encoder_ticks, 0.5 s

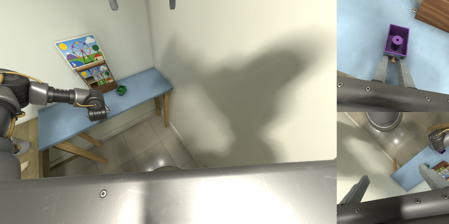R joints 163 -13 -136 75 -28 83 -163, 441 30 570, 0 0 -100, 0 100 0, 110. L joints 86 37 -129 104 -69 -55 26, 546 422 26, 53 47 -71, 66 -75 -1, 23. Torso joints 702. Base. Camera 121 -4 637, 55 -3 -84, -6 -100 0
3897,1905,495,2898,1725,2995,189,110,3026,2470,582,3233,1260,1424,2348,23,702,0,0,2048

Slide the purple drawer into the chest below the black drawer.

3897,1904,495,2897,1725,2996,189,110,3017,2477,598,3231,1257,1418,2337,5,702,0,0,2048
